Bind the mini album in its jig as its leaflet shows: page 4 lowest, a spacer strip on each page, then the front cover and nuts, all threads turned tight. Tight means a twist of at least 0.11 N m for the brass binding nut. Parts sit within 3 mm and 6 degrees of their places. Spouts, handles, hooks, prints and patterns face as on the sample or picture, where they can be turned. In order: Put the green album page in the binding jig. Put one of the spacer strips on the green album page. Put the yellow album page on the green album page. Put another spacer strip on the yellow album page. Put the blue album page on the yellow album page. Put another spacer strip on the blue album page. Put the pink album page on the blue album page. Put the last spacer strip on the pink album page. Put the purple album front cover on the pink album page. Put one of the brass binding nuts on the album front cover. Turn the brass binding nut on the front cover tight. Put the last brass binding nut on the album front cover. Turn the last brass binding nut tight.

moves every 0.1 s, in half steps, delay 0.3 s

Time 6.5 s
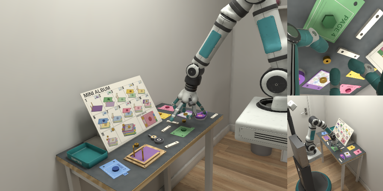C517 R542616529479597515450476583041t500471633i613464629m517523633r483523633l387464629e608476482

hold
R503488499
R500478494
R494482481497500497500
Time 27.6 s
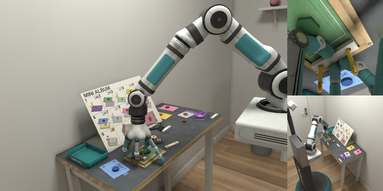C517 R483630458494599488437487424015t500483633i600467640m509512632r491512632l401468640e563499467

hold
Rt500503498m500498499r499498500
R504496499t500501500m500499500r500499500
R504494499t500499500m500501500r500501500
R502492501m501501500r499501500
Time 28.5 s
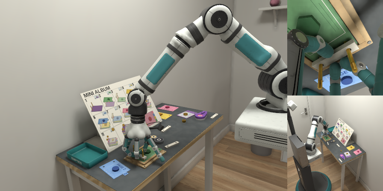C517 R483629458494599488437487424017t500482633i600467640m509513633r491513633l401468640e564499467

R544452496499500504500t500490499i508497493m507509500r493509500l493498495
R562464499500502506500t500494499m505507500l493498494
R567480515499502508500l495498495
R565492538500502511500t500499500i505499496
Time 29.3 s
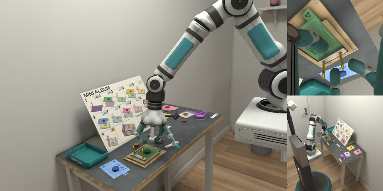C517 R501617466483598489437480425042t500471632i605466636m517523632r483523633l394466636e584484470

R542498621513510517500l496499497
R538500622514508514500i501500499l496499496
R536500621514508507500l496499496
R533498622514510503500l497499497
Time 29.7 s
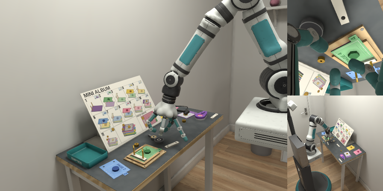C517 R511617491469595496435476428042t500471632i613463629m517523632r483523633l391465633e593480477

R530498625513510498500
R529500627513508494500
R527500626510508491500
R525498626505510487500
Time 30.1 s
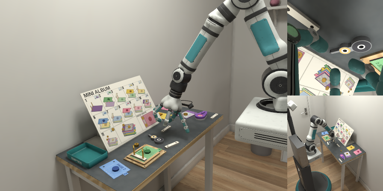C517 R517617518466594507432480430042t500471632i613464629m517523632r483523633l387464629e596480484

R523498627502508484500
R518498628498508480500
R514498628493508476500
R508498626491508478500
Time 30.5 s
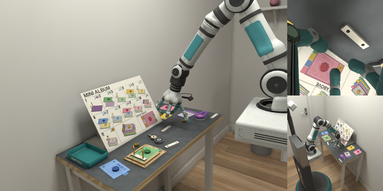C517 R522617545475596512426489433042t500471632i613464629m517523632r483523633l387464629e594483495

R498498614490506481500
R484498594491504484500
R464504566493502489500
R447512541494502492500
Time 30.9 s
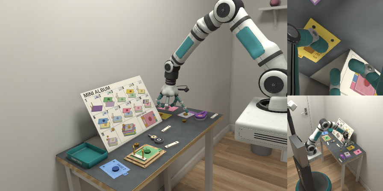C517 R524618571491599506422496437042t500471632i613464629m517523632r483523633l387464629e587493510

R449532524496502494500
R460550516496502494500
R478550509
R492536504
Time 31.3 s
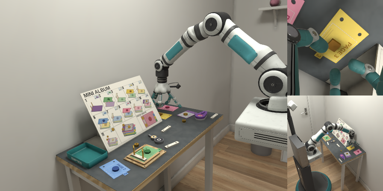C517 R514621582498600501421499439042t500471632i613464629m517523632r483523633l387464629e578507519

R500518500
hold
hold
hold
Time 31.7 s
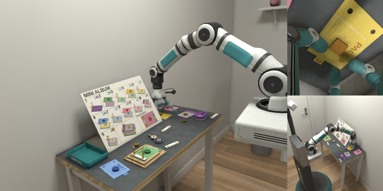C517 R511630583500600500420500439042t500471632i613464629m517523632r483523633l387464629e573514522

R505506493500498500500
R508516488500496500500
R508524490
R504522495
R503514499
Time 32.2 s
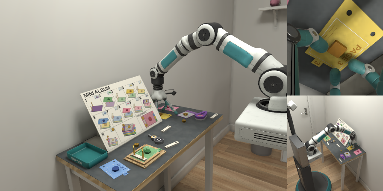C517 R512632582500600500421500438042t500471632i613464629m517523632r483523633l387464629e573514522

hold
hold
hold
Rt500504500m498497500r502497500
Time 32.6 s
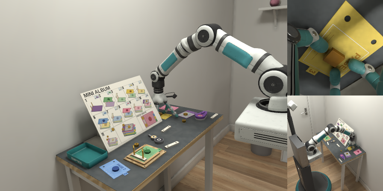C517 R512635581500600500422500438042t500471632i613464629m517523632r483523633l387464629e573515522

Rt500506500m497496500r503496500
hold
Rt500504500m497496500r503496500
Rt500504500m497496500r503496500
Rt500504500m497496500r503496500
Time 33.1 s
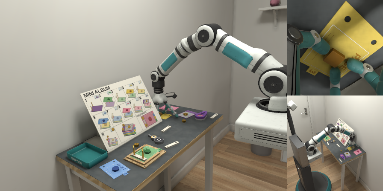C517 R512635581500600500422500438033t500476632i613464629m515520633r485520633l387464629e573515522

Rt500499500m497496500r501500500
Rm497496500
Rm497496500
Rm497496500r499500500
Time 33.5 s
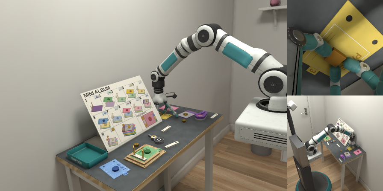C517 R512635581500600500422500438026t500479633i613464629m512516633r488518633l387464629e573515522

Rt500503499i499500501m499499499r501498499l501500501
Rt500505497i496501504m499499497r502496497l505501504
Rt500506497i494502505m499498497r503496497l506502505
Ri494502506l506502505
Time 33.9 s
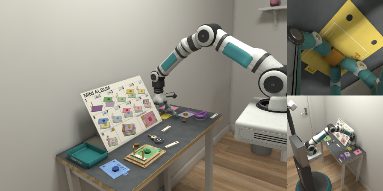C517 R512635581500600500422500438025t500477633i613464629m509513633r487518633l387464629e573515522

Rt500504498i494502505r502497499l506502505
Rt500503498i494502505r501498499l506502505
Ri494502505l506502504
Ri496501503m499497498l506502504
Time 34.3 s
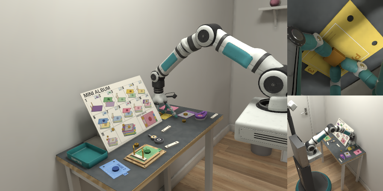C517 R512635581500600500422500438023t500478632i606466635m510514632r489517632l394466635e573515522

Ri498501501l506502504
R504492501t500504498i498501501m499496498r501497499l506502504
R508480503i498501501l506502504
R517458506501502503500i499500500l507502504
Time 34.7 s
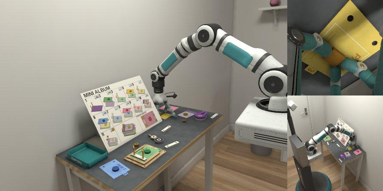C517 R512635581500600500422500438023t500478632i603467638m510514632r489517632l398467637e573515522

R526432509503504503500t500503498i503499498m499497498r501498499l506502503
R536418500506510506500
R544418484509516510500i505498496
R549434458512524513500
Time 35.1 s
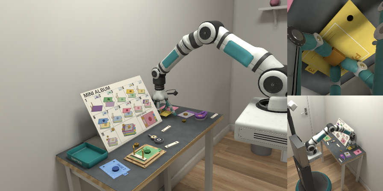C517 R515626583499600501421500439023t500478632i596469642m510514633r489517632l405469642e577509520

R546462431511530517500
R533486406510536520500
R519498386508544526500
R507500373505546527500
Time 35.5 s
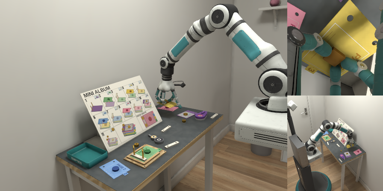C517 R525613575490599510412496453023t500478632i597468642m510514633r489517632l407470643e589492509

R499500370497546527500t500504498i504499497m499496498r501497498
R492500374489546524500l502501501
R485498376483546519500t500505497i503499498m499495497r502496498
R478498376478546513500l503501502
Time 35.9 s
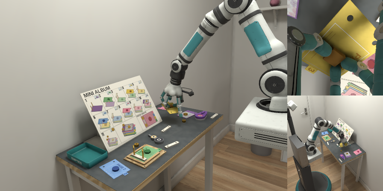C517 R526613549475595520404478484023t500478632i597469642m510514633r489517632l407470643e598481492

R474498376473546510500
R469500379471546504500r501497498
R462500380472546496500
R454498384472546488500
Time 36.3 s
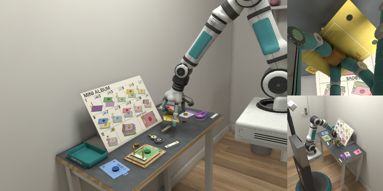C517 R522613522471594516408468521023t500478632i597468642m510513633r489516632l410471645e601477482

R447498386473548482500
R437498391478546479500
R427498395483540477500
R425500406489532477500
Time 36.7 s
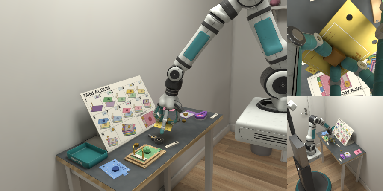C517 R513613496482598506420482557023t500478632i598468642m510513633r489516632l411471645e594479476

R429506418493520483500
R446510436497510490500
R468514459
R484512479498502499500t500504497m499496497r500498499
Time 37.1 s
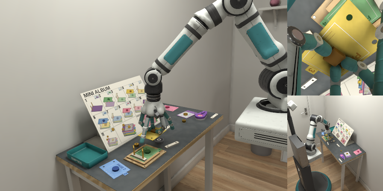C517 R498614475498600501435498576023t500478632i598468641m510513633r489516632l411471645e579487471

Rt500504498i503499498m499497498l499499499
R500500500l498499499
Ri503499497l497499498
hold
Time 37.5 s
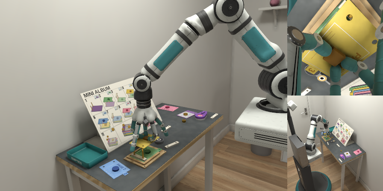C517 R493616469500600500437500577023t500478632i598468641m510514632r489516632l411471645e573491469

R504500501
R503504503500504500500
R501506503
R501506503
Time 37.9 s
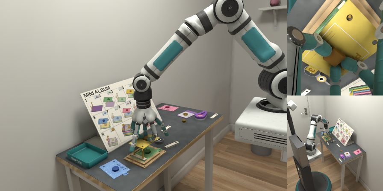C517 R493616469500600500437500577023t500478633i597468642m510514633r489516632l408470643e573491469

hold
hold
R503498499
hold
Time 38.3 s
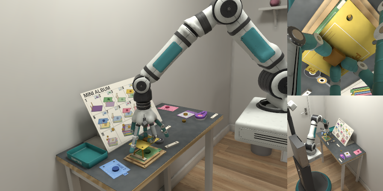C517 R493618470500600500438500578023t500478633i597469642m510514633r489516632l408470643e572491469

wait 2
R502500501
R502504501
R502508501
Ri505498496r500499500l499500500
hold
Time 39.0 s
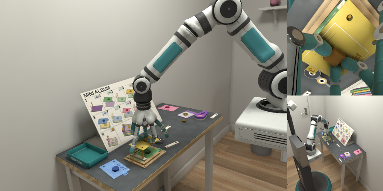C517 R492619470500600500438500578023t500478633i597469642m510514633r489516632l408470643e572492469

hold
R503506499501502498500
R503514499
R502522501
